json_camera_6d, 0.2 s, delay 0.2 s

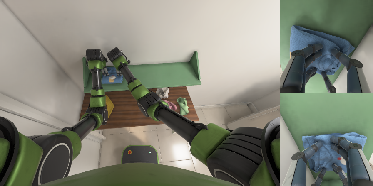R -158 -169 833, -6 49 87, 4 87 -49, 19, tips 0 -18 146, 12 18 147, -12 18 147. L -263 -166 826, 5 49 87, -23 -84 48, 21, tips 0 20 145, 12 -18 147, -12 -18 147. Base. Camera 1830, 0 -52 -85
{"right": {"position": [-0.158, -0.169, 0.833], "rotation": [0.997, -0.012, 0.071, 0.045, 0.870, -0.491], "gripper": 0.019, "thumb": [0.000, -0.018, 0.146], "index": [0.012, 0.018, 0.147], "middle": [-0.012, 0.018, 0.147]}, "left": {"position": [-0.263, -0.166, 0.826], "rotation": [-0.971, 0.229, -0.070, -0.234, -0.844, 0.483], "gripper": 0.021, "thumb": [0.000, 0.020, 0.145], "index": [0.012, -0.018, 0.147], "middle": [-0.012, -0.018, 0.147]}, "base": [0.000, 0.000, 0.000]}

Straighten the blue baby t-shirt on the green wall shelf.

{"right": {"position": [-0.158, -0.169, 0.834], "rotation": [0.997, -0.012, 0.070, 0.045, 0.870, -0.490], "gripper": 0.003, "thumb": [0.000, -0.009, 0.145], "index": [0.012, 0.011, 0.147], "middle": [-0.012, 0.009, 0.146]}, "left": {"position": [-0.263, -0.166, 0.826], "rotation": [-0.971, 0.229, -0.070, -0.234, -0.844, 0.483], "gripper": 0.008, "thumb": [0.000, 0.014, 0.145], "index": [0.012, -0.010, 0.147], "middle": [-0.012, -0.010, 0.147]}, "base": [0.000, 0.000, 0.000]}
